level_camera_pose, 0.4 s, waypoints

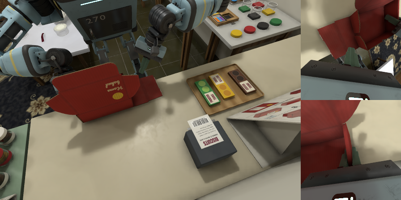R -334 540 321, 19 76 -62, -94 -4 -33, 9. L -71 474 453, -42 88 -23, -89 -35 28, 0. Base. Camera 568, -6 84 54, 100 8 0
R417635330519576438406496467009 L482618363458588477411465528000 B500500500

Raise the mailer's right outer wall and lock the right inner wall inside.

R416637330518576437406495467007
